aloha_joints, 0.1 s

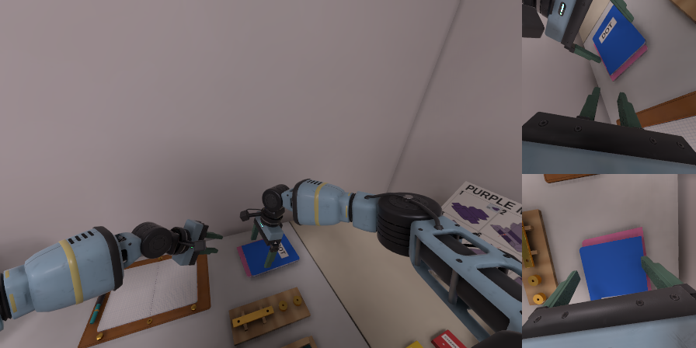R joints 100 28 -97 65 100 -68 -61, 596 -162 53, -3 26 -96, 100 10 0, 110. L joints 100 22 -100 76 97 -27 -95, 620 -21 105, 33 -67 -66, -48 49 -73, 32. Torso joints 454. Base. Camera 171 -28 595, 83 -27 -49, -31 -95 0
[1.752, 0.376, -1.742, 1.324, 1.696, -0.471, -1.654, 0.30, 1.752, 0.480, -1.690, 1.139, 1.749, -1.182, -1.066, 1.00, 0.454, 0.000, 0.000, 0.000]

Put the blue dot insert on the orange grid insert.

[1.736, 0.286, -1.743, 1.252, 1.618, -0.435, -1.756, 0.30, 1.752, 0.480, -1.690, 1.140, 1.748, -1.182, -1.065, 1.00, 0.454, 0.000, 0.000, 0.000]
